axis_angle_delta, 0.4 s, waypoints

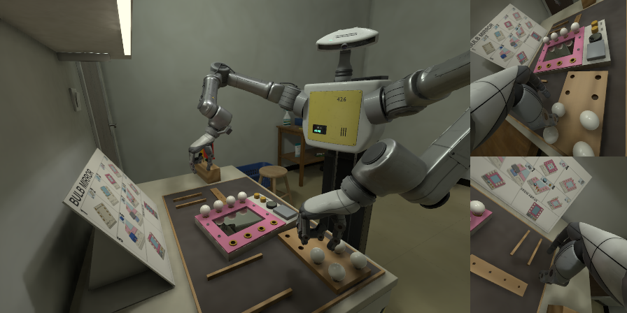R 592 -302 120, 0 0 -100, 97 -24 0, 25, tips 14 22 134, 16 79 135, 7 47 80, -11 43 71. L 600 233 82, 0 0 -100, -52 86 0, 24, tips 14 -22 134, 16 -79 136, 7 -47 80, -11 -43 71. Base. Camera 1000 444 426, -59 -75 -29, -77 63 -5

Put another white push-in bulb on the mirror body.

right position: 0.0 0.0 0.0; gripper: 2.5; thumb: 0.0 -0.1 0.0; index: 0.0 0.0 0.0; middle: 0.0 0.0 0.0; ring: 0.0 0.0 0.0
left position: -0.1 0.1 -3.2; gripper: 2.5; thumb: 0.0 0.0 0.0; index: 0.0 0.0 0.0; middle: 0.0 0.0 -0.1; ring: 0.0 0.0 0.0
base: 0.0 0.0 0.0
